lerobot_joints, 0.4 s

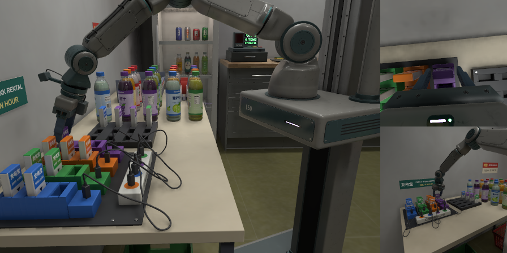R joints 30 61 26 76 -46 32 38, 733 -187 88, 33 -13 -94, -38 -93 0, 64. Torso joints 590. Base. Camera 706 686 357, -38 -87 -30, -92 40 0
{"j1.pos": 29.7, "j2.pos": 60.7, "j3.pos": 25.7, "j4.pos": 75.8, "j5.pos": -45.8, "j6.pos": 32.4, "j7.pos": 38.1, "grip.pos": 59, "t1.pos": 590.5, "forward.pos": 0.0, "left.pos": 0.0, "turn_left.pos": 0.0}

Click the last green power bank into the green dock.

{"j1.pos": 31.9, "j2.pos": 58.1, "j3.pos": 28.7, "j4.pos": 77.0, "j5.pos": -46.0, "j6.pos": 35.1, "j7.pos": 37.4, "grip.pos": 59, "t1.pos": 591.6, "forward.pos": 0.0, "left.pos": 0.0, "turn_left.pos": 0.0}
